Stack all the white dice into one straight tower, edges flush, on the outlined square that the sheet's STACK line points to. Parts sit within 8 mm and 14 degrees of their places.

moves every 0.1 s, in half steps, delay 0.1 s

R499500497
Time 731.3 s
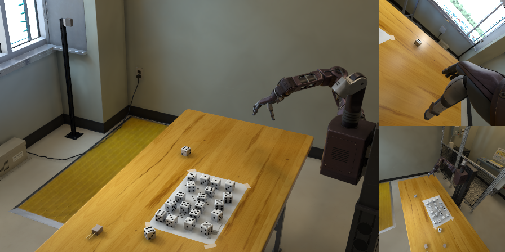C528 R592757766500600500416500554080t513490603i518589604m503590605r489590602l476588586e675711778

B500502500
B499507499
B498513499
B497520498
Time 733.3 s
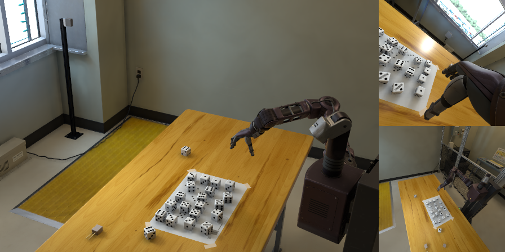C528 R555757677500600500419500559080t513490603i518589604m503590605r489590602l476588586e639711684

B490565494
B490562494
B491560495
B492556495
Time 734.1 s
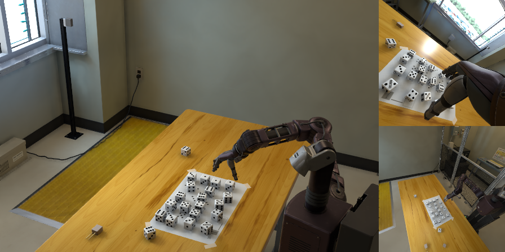C528 R535757635500600500421500562080t513490603i518589604m503590605r489590602l476588586e620711640

B496528498
B496522498
B497516498
B499510499
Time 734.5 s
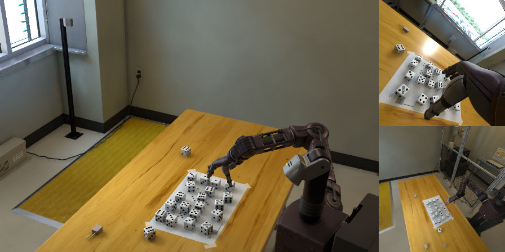C528 R531757627500600500422500562080t513490603i518589604m503590605r489590602l476588586e615711630

hold
hold
hold
hold
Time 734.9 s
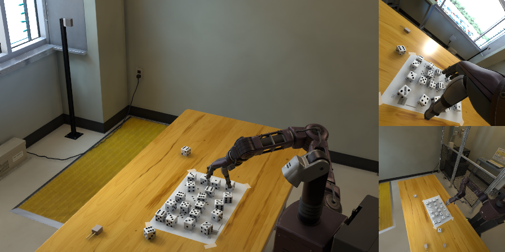C528 R531757627500600500422500562080t513490603i518589604m503590605r489590602l476588586e615711630

hold
hold
hold
hold
hold
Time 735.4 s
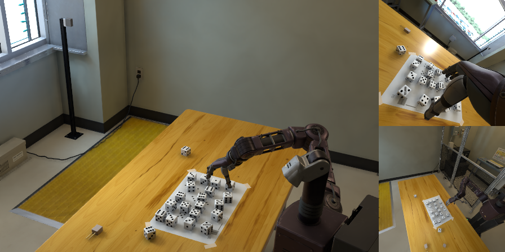C528 R531757626500600500422500562080t513490603i518589604m503590605r489590602l476588586e615711630

Ri501500500r500489501l500497502
Rm501500500r500467495l501480506
Ri502500500m502500500r501449473l505453495
Rr502457459l506449470
Rr502480461l504469461
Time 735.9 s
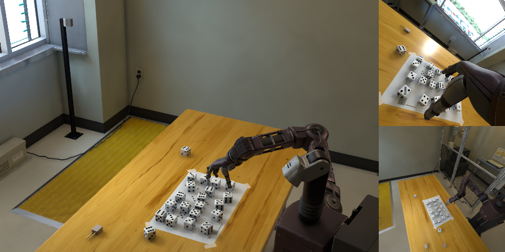C528 R531757626500600500422500562080t513490603i519589604m505590605r490544587l480551588e615711630

Rr501495482l501493471
Rl500500490
Rt500502501i500498501m500498500r500500497l500501496
R501516503t500512501i500485501m500488500r500501496
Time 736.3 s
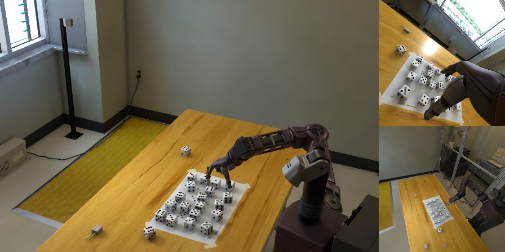C528 R531757626500600500422500562080t513489603i520589604m505590605r492533559l482532552e615711630

R501542510i500486501m500488500
R503572520t500512500i500490500m500488500
R504594530t500508501i500501500m500497500l501500499
R505604532t500503500i500500499m500499500e500546509
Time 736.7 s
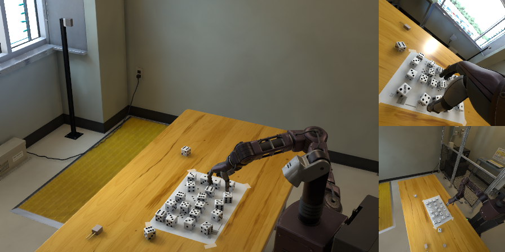C528 R531769630500600500422500562059t513503604i520575606m505576605r492534556l482533550e615718632

R504604530502502501500i500499500m500498500e498542508
R504590525e494538506
R504570521i500499500e494528503
R502542513e495518502
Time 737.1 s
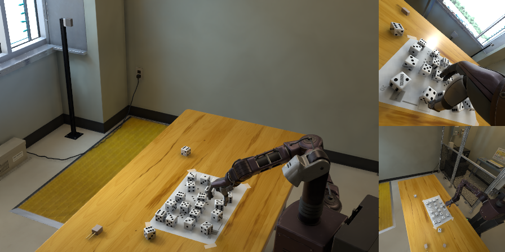C528 R532790636500600500422500563057t513505605i520574606m505574605r492534555l483533550e614726633

R501516503e502508501
Re500504500
hold
hold
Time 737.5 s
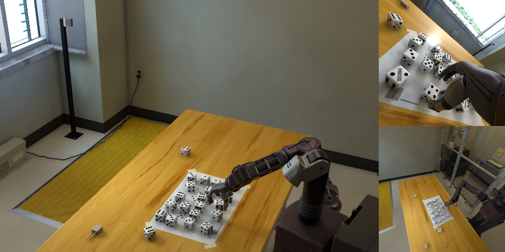C528 R532793637500600500422500563056t513505604i520574605m505574605r492534555l483533550e614727633

R499514497
R498532499
R498538499
R500534500
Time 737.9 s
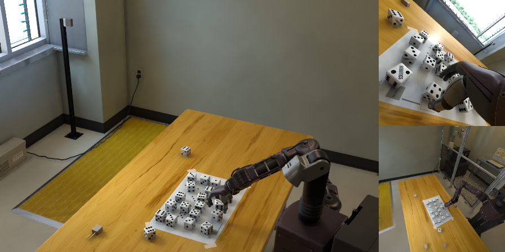C528 R532799638500600500422500563056t513505604i520574605m505574605r492534555l483533550e612730633

R499526497
R499518497
hold
R501502498
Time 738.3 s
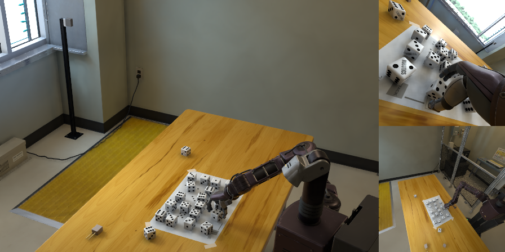C528 R532803638500600500422500563056t513505604i520574605m505574605r492534555l483533550e611732633

R501500498501502498500
hold
R499498497500500500500
hold
hold
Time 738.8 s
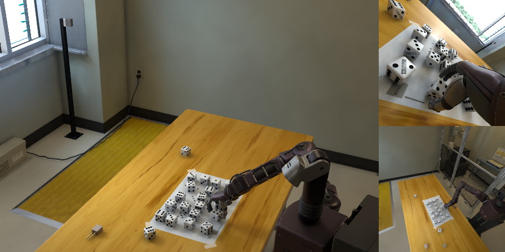C528 R532803637500600500422500563056t513505604i520574605m505574605r492534555l483533550e611732633

hold
hold
R499498497
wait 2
Rt500502500i500497500m500498500
Rt500505500i500495500m500495500
Ri500495500m500495500
Rt500505500i500495500m500495500
Rt500505500i500495500m500495500
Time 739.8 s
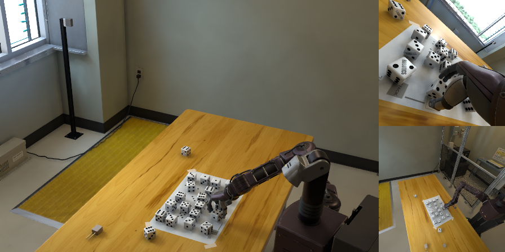C528 R532803637500600500422500563047t513509604i520569605m505569605r492534555l483533550e611732633

Ri500495500m500495500
Rt500504500i500495500m500495500
Rt500504500i500495500m500495500
Rt500504500i500495500m500495500
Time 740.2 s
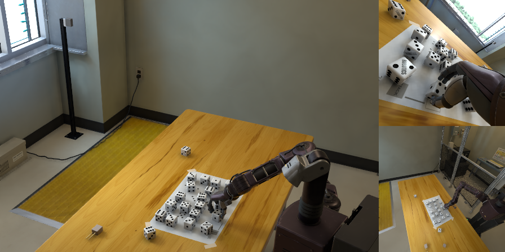C528 R532803637500600500422500563036t513514605i520563605m505563605r492534555l483533550e611732633

Rt500504500i500495500m500495500
Rt500502500i500499500m500499500
Rt500508498i500498499m500497498r500500499
Rt501514497i499495498m500494497r500500497l500500498
Rt501516497i499493499m500493498
Ri499492499m500492498l500500498
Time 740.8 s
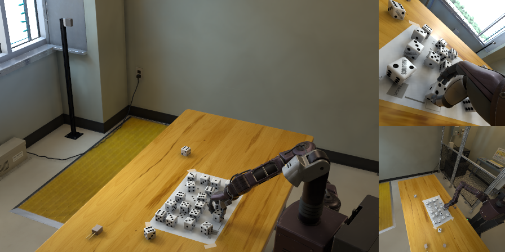C528 R532803637500600500422500563031t513516604i520560605m505561605r492534554l482533549e611732633

Rr500500498l500500498
Rr500500498
Rr500500498l501500498
hold
Rr500500498l500501498
R499482497
